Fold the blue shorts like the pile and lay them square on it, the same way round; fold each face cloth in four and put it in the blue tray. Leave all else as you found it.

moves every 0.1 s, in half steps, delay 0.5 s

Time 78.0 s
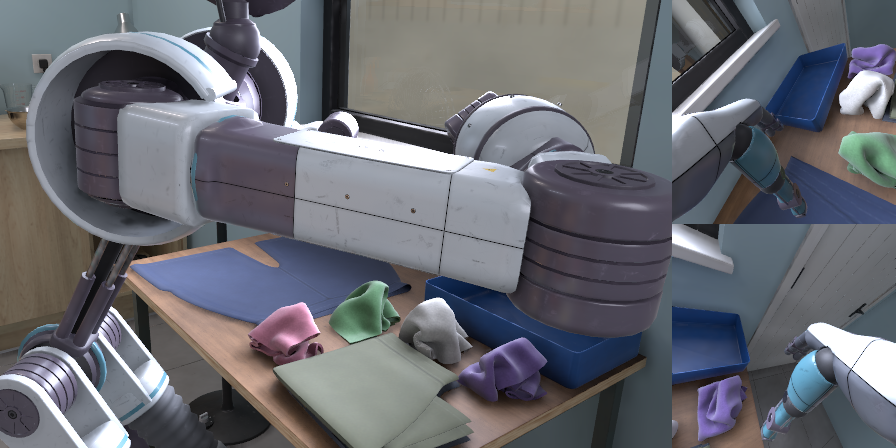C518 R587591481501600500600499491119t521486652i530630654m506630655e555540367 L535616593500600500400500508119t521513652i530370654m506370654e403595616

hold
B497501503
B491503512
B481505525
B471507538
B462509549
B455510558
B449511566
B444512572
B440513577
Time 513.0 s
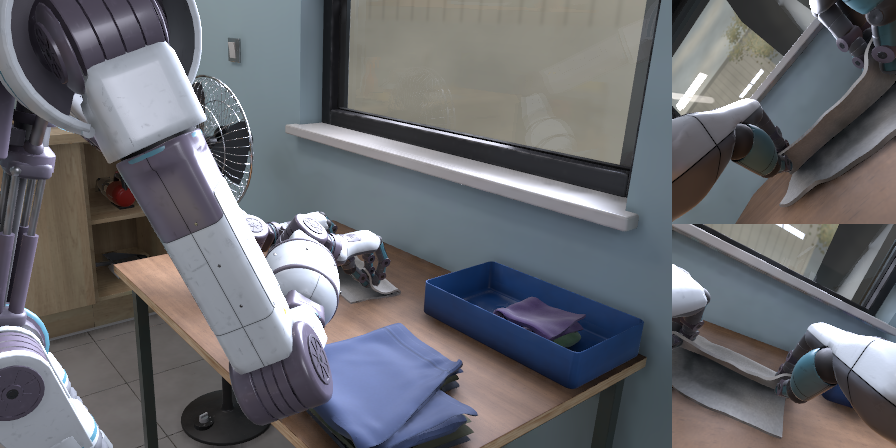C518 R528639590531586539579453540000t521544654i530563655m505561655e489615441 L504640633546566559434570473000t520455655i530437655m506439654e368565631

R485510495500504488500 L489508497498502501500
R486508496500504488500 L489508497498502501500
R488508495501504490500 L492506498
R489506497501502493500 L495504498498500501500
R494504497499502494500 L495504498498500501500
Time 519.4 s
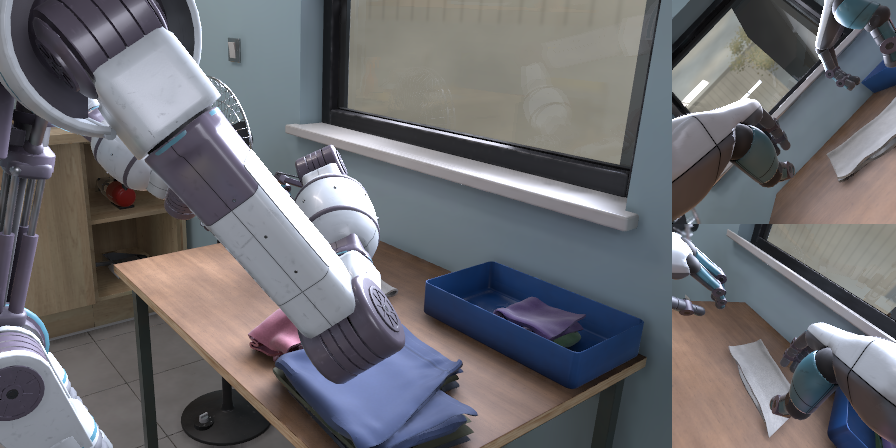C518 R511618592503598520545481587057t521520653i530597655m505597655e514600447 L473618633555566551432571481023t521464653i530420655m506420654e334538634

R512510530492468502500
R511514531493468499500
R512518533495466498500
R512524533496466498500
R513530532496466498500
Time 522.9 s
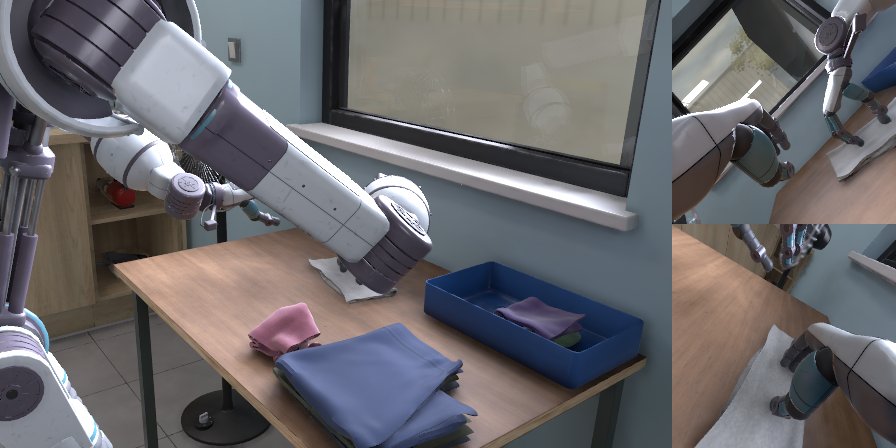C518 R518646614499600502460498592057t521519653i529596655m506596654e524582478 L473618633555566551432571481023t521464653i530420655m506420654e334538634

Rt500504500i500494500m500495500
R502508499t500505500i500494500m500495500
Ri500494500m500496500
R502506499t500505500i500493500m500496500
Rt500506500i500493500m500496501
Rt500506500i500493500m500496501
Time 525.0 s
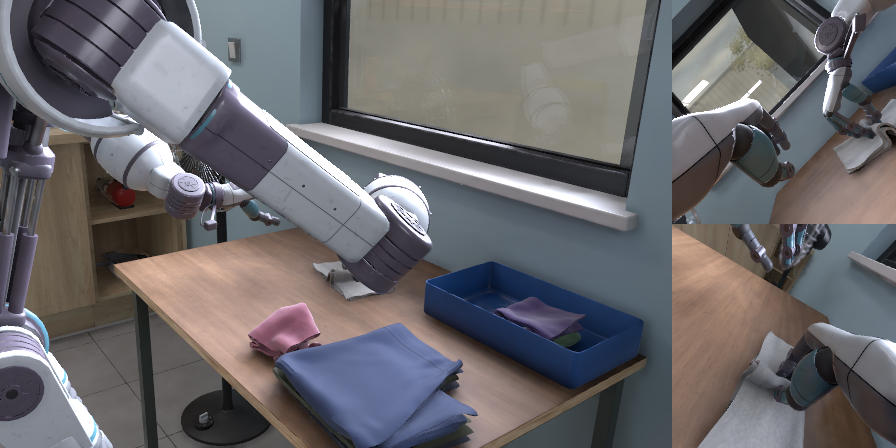C518 R518646614499600502460498592010t521536653i530565655m505568655e524582478 L473618633555566551432571481023t521464653i530420655m506420654e334538634

R502506499
R502506499
Rt504530489m501490495
Ri502479491
R502508499t505531489
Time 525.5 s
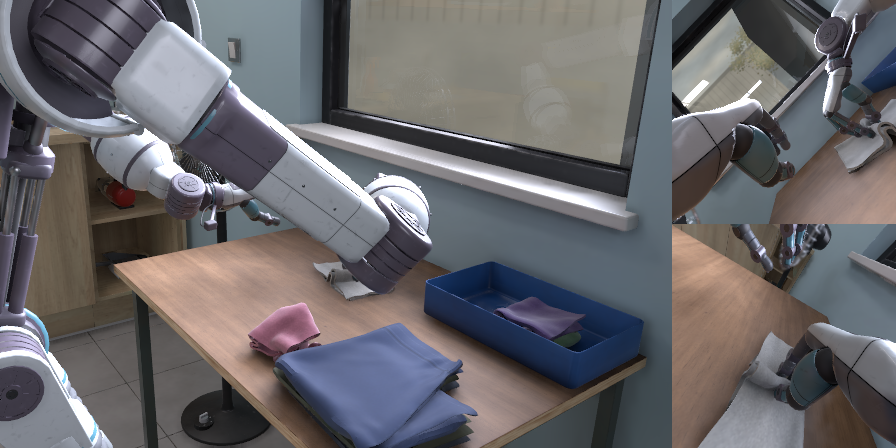C518 R518646614499600502460498592006t521538653i529563655m506564654e524582478 L473618633555566551432571481023t521464653i530420655m506420654e334538634

hold
hold
hold
hold
hold
R501506497
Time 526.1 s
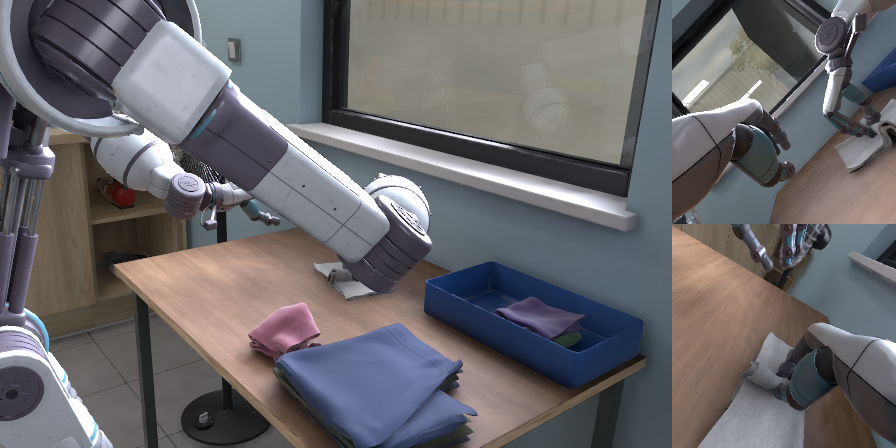C518 R519646614499600502460498592004t521539653i531563655m506563654e524582478 L473618633555566551432571481023t521464653i530420655m506420654e334538634

hold
hold
R499508498
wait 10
R500494500
R499486498
R502476499
R502468499
R500458500
R498454501
R500452500
R501452502
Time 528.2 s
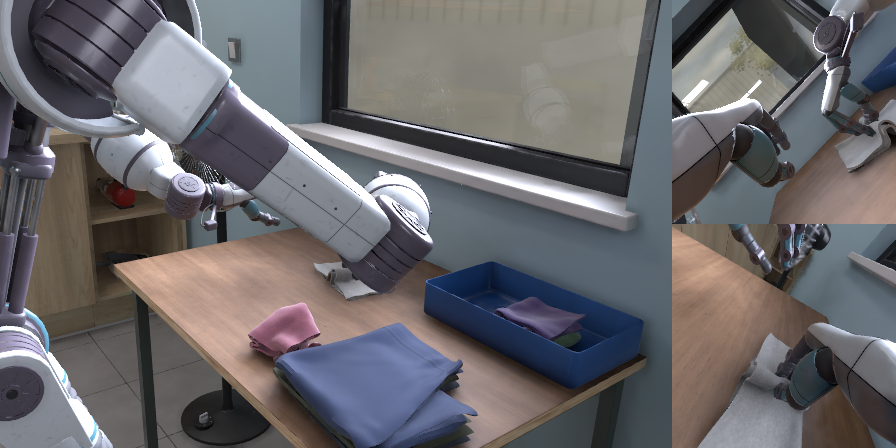C518 R518645614499600502460498592004t522539653i532562655m506563654e525581478 L473618633555566551432571481023t521464653i530420655m506420654e334538634

R502454499498500501500
R500452500
R502452499
R500452500
R502454499e516476500
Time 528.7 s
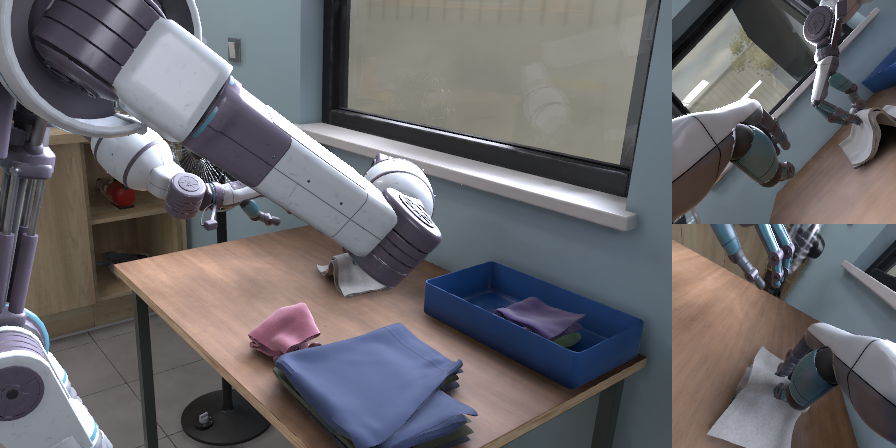C518 R518634614499600502460498592004t522539653i532562655m506563654e528578477 L473618633555566551432571481023t521464653i530420655m506420654e334538634

R500454500
R502450499
R501454497
R503456498
R503460498
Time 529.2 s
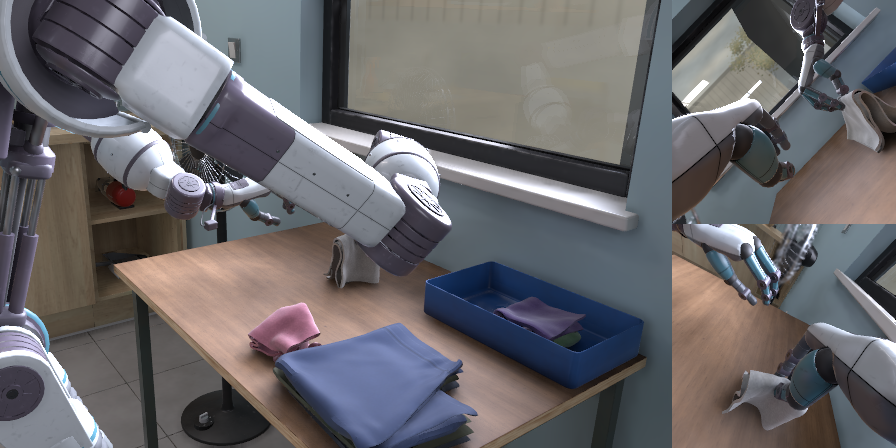C518 R519621613499600502460498592004t522539653i532562655m506563654e531574477 L473618633555566551432571481023t521464653i530420655m506420654e334538634

R502468499
R500478500
R500488500
hold
hold
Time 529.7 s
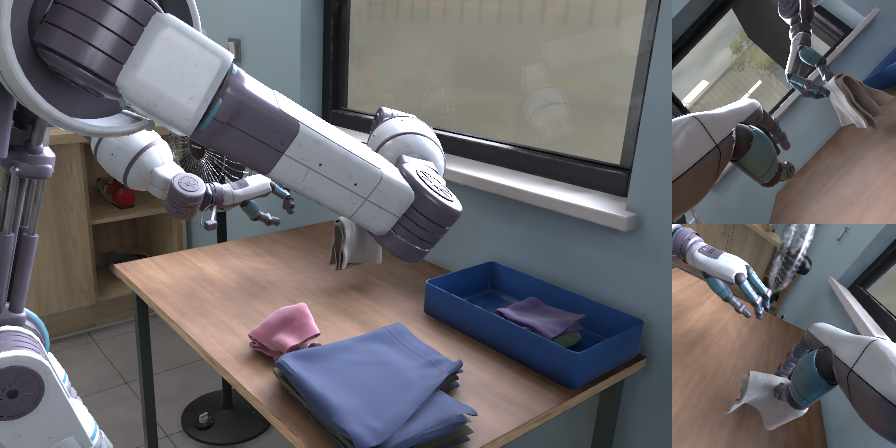C518 R519609613499600502460498592004t522539653i532562655m506563654e535568477 L473618633555566551432571481023t521464653i530420655m506420654e334538634

hold
hold
hold
hold
hold
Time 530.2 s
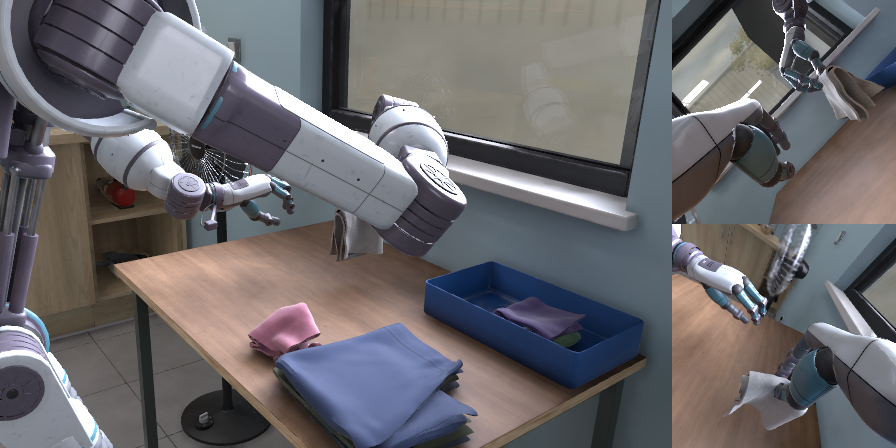C518 R519603613499600502460498592004t522539653i532562655m506563654e536566478 L473618633555566551432571481023t521464653i530420655m506420654e334538634

hold
hold
hold
hold
hold
